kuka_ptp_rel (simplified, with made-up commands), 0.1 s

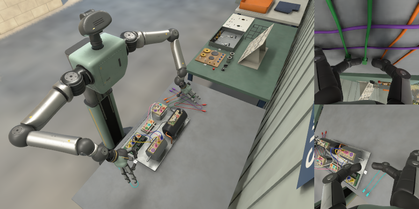R joints 81 85 -87 116 -47 10 -168, 521 -322 249, 40 49 -77, 42 -85 -32, 22, tips 0 -21 129, 23 101 131, 0 19 130, -23 103 129. L joints 75 66 -121 102 -47 -45 99, 442 498 -2, 26 42 -87, -91 41 -7, 21, tips 0 20 129, 23 -103 129, 0 -18 131, -23 -103 129. Torso joints 819. Base. Camera 905 -640 1247, -38 54 -75, 84 55 -4

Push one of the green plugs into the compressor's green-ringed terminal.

R: GRIP(21.5)
L: GRIP(12.2)
L: SET_thumb({thumb_x 0.0, thumb_y -1.5, thumb_z 0.5})
L: SET_middle({middle_x 0.0, middle_y 1.5, middle_z 0.5})
